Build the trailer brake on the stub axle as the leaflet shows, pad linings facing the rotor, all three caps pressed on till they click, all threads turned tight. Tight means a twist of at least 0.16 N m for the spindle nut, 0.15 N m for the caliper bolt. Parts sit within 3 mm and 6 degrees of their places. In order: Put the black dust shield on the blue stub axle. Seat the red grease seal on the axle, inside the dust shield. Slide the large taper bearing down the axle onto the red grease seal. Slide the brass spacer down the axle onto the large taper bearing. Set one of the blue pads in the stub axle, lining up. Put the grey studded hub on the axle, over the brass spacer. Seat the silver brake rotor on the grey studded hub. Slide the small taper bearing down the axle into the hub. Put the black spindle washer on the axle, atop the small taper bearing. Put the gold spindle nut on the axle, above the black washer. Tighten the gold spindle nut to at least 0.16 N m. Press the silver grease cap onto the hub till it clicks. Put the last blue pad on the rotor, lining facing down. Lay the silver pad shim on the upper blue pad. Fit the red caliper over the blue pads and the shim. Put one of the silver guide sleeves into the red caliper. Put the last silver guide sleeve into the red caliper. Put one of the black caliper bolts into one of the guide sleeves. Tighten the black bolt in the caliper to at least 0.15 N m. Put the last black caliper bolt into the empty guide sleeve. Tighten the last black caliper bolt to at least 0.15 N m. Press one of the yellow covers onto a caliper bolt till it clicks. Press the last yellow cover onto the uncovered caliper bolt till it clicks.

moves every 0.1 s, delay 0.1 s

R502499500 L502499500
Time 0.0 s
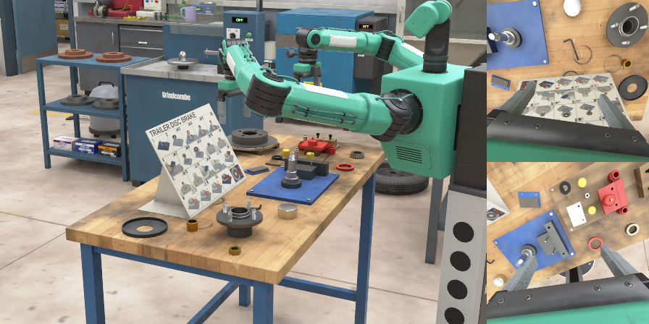C518 R557639859500600500566500575110e638598903 L493638771499600500434500425110e513597682

R502498500 L502497500
R502494500e499496500 L502494500e499495502
R501489500e499491500 L501489500e499489502
R502484500e499486500 L502484500e499484502
R502480500e499482500 L502479500e499480502
R502476500e499478499 L502475500e499477503
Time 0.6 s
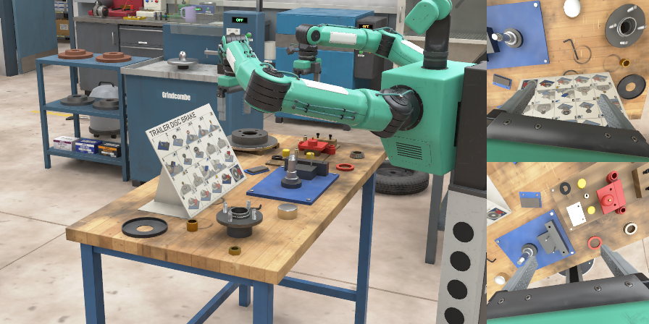C518 R557635859500600500566500575110e638594903 L493634771499600500434500425110e513593682

R501472500e499477499 L501472500e499477503
R501473500e498478499 L502473500e499477503
R502476500e499478500 L502476500e499477503
R502478500e499479500 L502478500e499478503
R502478500e499480500 L502478500e499479503
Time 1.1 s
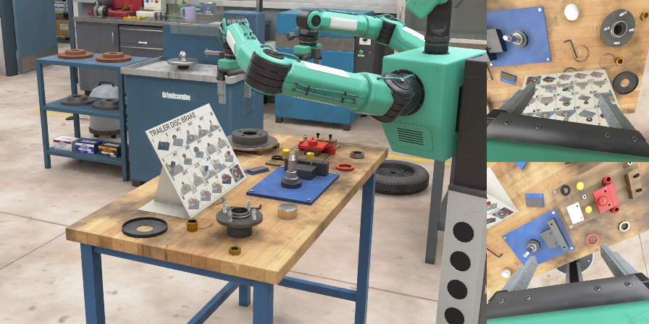C518 R557621859500600500566500575110e638581903 L493621771499600500434500425110e513581682

R502479500e499481500 L502478501e499479503
R502478500e499481500 L501477500e499479503
R502479501e499481500 L501479500e499479502
R501477500e499479500 L502477500e499478502
R502477500e498479499 L502477500e499477503
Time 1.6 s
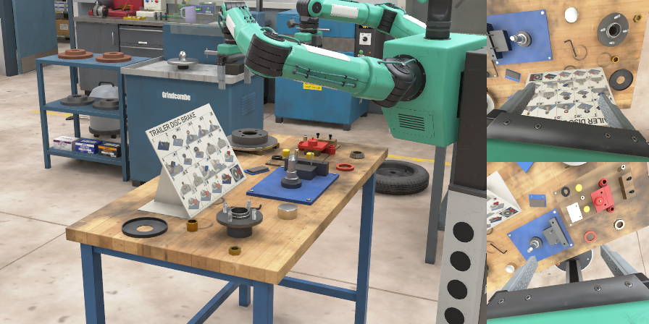C518 R557610859500600500566500575110e638570903 L492610771499600500434500425110e513570682

R502478500e499480499 L502477500e499478503
R502482500e499483500 L502481500e499481502
R502480500e498482500 L502480500e499481502
R502479500e498481500 L502479500e499480503
R502479500e499480500 L502479500e499479503
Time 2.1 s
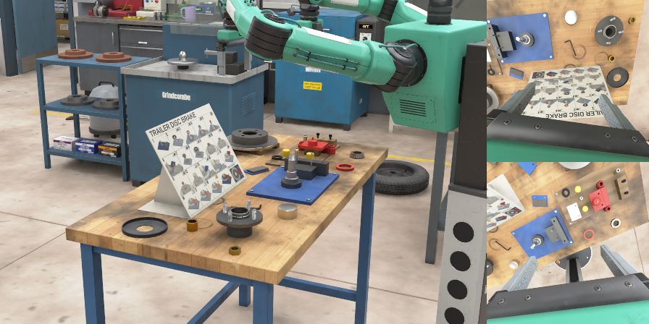C518 R557600859500600500566500575110e638560903 L493599771499600500434500424110e513559682

R502479500e499480500 L502478500e499479503
R502479500e498481500 L502479500e499479503
R502477500e498480500 L502477501e499478503
R502478500e498479500 L502477500e499478503
R502477500e499479499 L502477500e499477503
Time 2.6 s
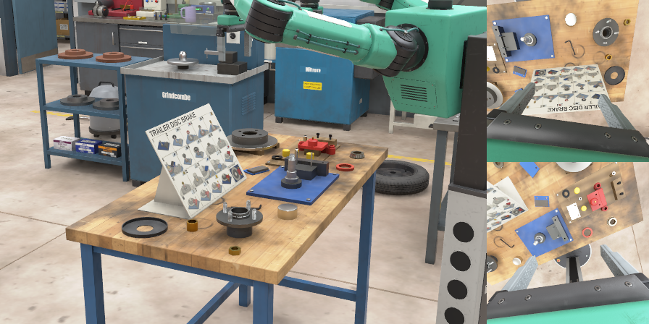C518 R557589859500600500566500575110e638549903 L493588771499600500434500424110e513548682

R502479500e499481499 L502479500e499479503
R502483500e498483500 L502482500e499481503
R501488501e498486501 L502487500e498483502
R502493501e499493501 L502493500
R502497500e499498500
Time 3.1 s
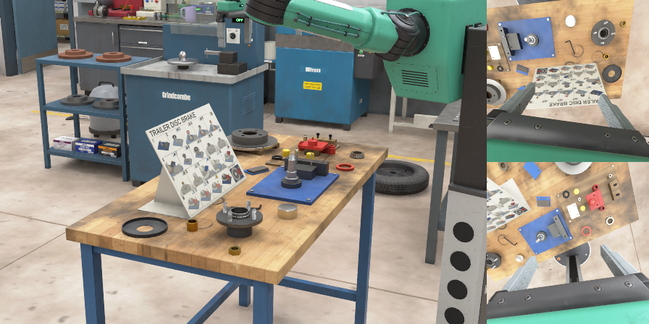C518 R557579859500600500566500575110e638538903 L493578771499600500434500425110e513538682

hold
hold
hold
hold
B506501506
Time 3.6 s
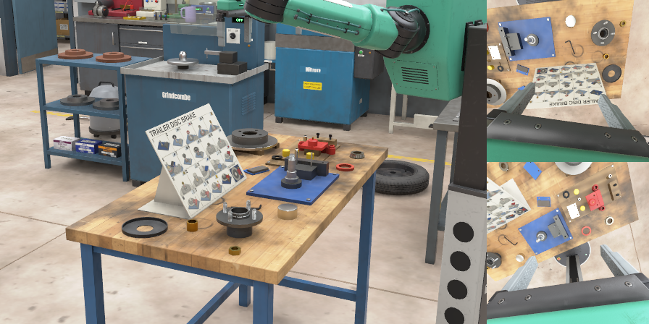C518 R557579859500600500566500575110e638538903 L492578771499600500434500424110e513537682

B516503517
B528506529
B537508538
B544510545
B547510548
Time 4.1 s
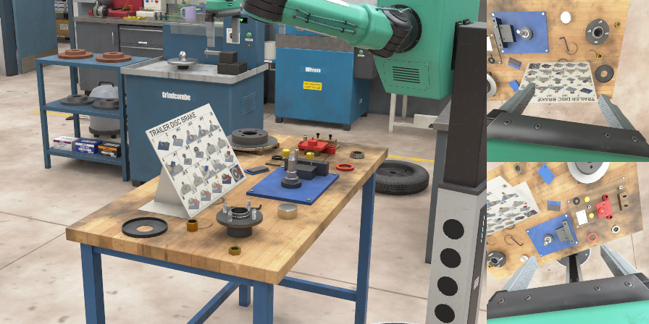C518 R538579856500600500559500581110e617538906 L481578763499600500442499419110e510537677

B547511549
B544510546
B538509541
B530506532
B520504521
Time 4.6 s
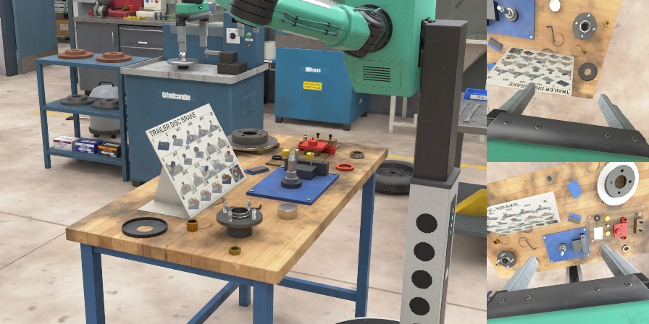C518 R502579845500600500544500590110e572538909 L461578743499600500456500410110e505537663

hold
hold
hold
hold
hold
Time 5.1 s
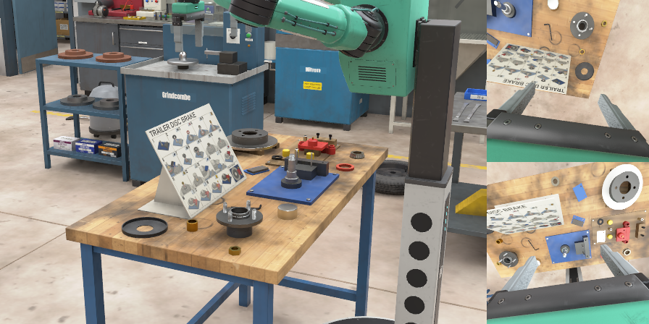C518 R498578843499600500542500591110e562538908 L460577741499600500458500409110e504537660

hold
hold
hold
hold
hold
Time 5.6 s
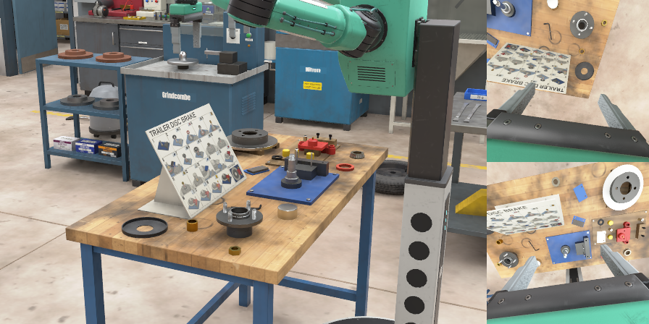C518 R497579843500600500542500591110e562538908 L459578741499600500458500409110e504537660

hold
Le496504503
Le494511503
L501500501e493515503
Le492517504
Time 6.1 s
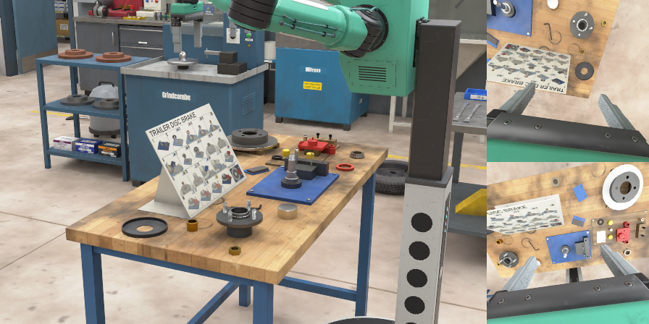C518 R497579843500600500542500591110e562538908 L459578741499600500458500409110e503539661

Le492517504
Le492516505
Le493517504
L502500501e492518506
Le494513505
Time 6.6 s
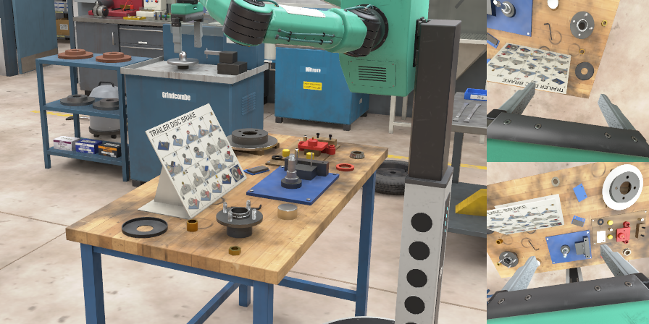C518 R497579843500600500542500591110e562538908 L459578741499600500458500409110e500548661

hold
hold
hold
hold
R503501501500500500480 L501500500500500500460
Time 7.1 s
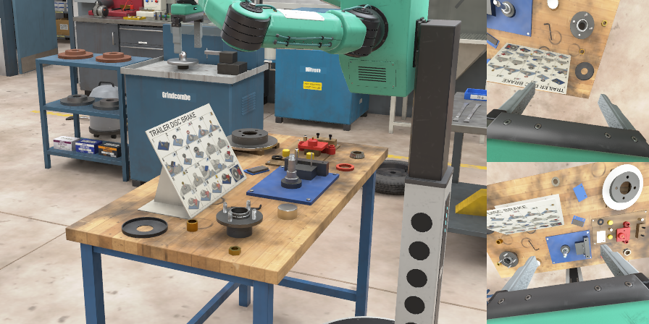C518 R497579843500600500542500591110e562538908 L459578741499600500458499409110e499551662

R508507504 L498509497500500500460
R516516508 L495519494500500500460
R525526513 L490532490500500500460
R532533516 L486541487500500500460
R536538518 L485547485
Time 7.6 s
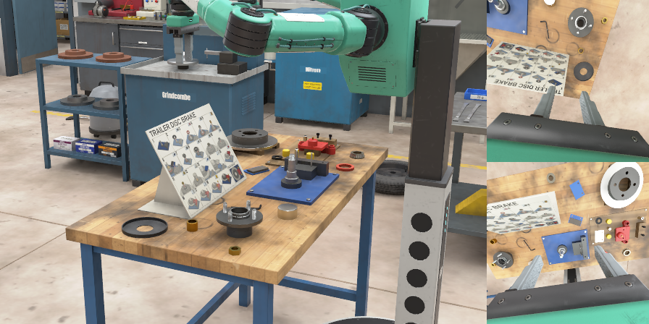C518 R504587846500600501542500591090e566541913 L455588737499600500458500409033e500554660

R536539517e526519523 L484548485
R537539516 L484549484
R537539515 L484549484
R537540515 L484549484e500511500
R537540515 L483549484e499508501
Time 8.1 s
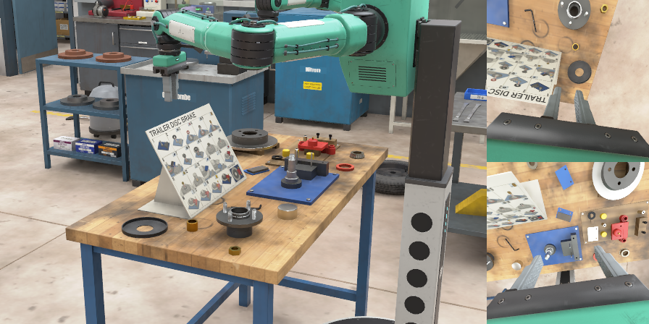C518 R523608854500600501542500591090e581552925 L446615729500600500458500409024e503562656

R537539514 L483548485
R538540513 L483549485
R539540512500501500500e532518513 L484549485e496508505
R538540511 L484549484e494513508
R538539510 L483547484
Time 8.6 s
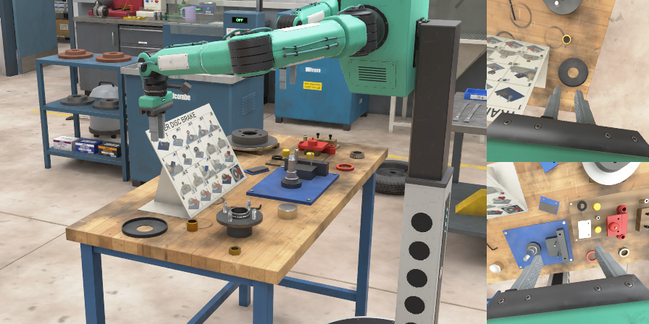C518 R542630861500600500543500590090e597563933 L436641721500600500457500410024e502567657

R539540508 L484550484
R538539507 L484548485
R539540505 L484549485
R540540503 L484549485
R540540501e525515501 L485550485500501501500e488521521
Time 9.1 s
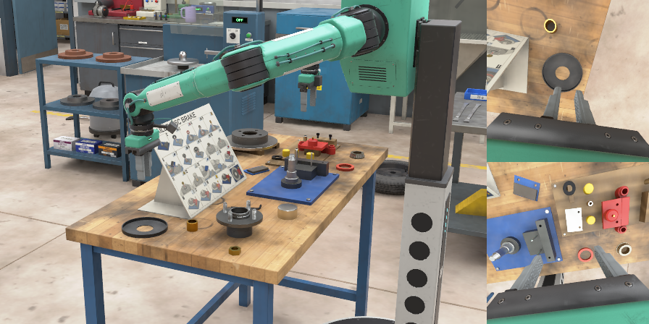C518 R562651864500600501543499590090e614573936 L427667713500600500457500410024e498577663

R539540499e521515500 L485549486
R540540497e521516500 L486548487
R540540497e521517499 L490545489
R538540497e518518497 L493538493
R538541497e515518496 L497529497
